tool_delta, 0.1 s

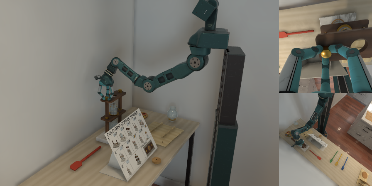R -194 765 1931, 0 100 -1, 91 0 42, 18, tips 0 -16 152, 15 9 151, -15 9 152. Base. Camera 1094, 1 35 94, 100 -3 0

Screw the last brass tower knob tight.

R500501498500500513501t500528482i466481473m534482474 B500500500
